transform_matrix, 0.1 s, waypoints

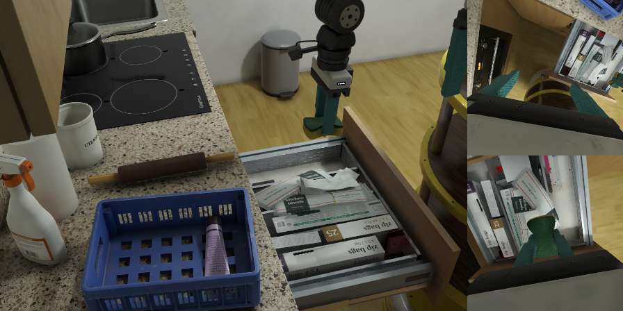R 478 -234 231, 6 1 -100, -15 -99 -2, 36. L 499 176 516, 0 0 -100, 0 -100 0, 110. Camera 966 552 865, -25 -74 -62, -93 36 -5
right matrix: 0.988 -0.145 0.058 0.478 -0.146 -0.989 0.011 -0.234 0.056 -0.019 -0.998 0.231; gripper: 0.036
left matrix: 1.000 0.000 -0.002 0.499 0.000 -1.000 0.001 0.176 -0.002 -0.001 -1.000 0.516; gripper: 0.110

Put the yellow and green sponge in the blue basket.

right matrix: 0.988 -0.145 0.048 0.530 -0.146 -0.989 0.012 -0.194 0.046 -0.019 -0.999 0.276; gripper: 0.034
left matrix: 1.000 0.000 -0.001 0.499 0.000 -1.000 0.001 0.176 -0.001 -0.001 -1.000 0.516
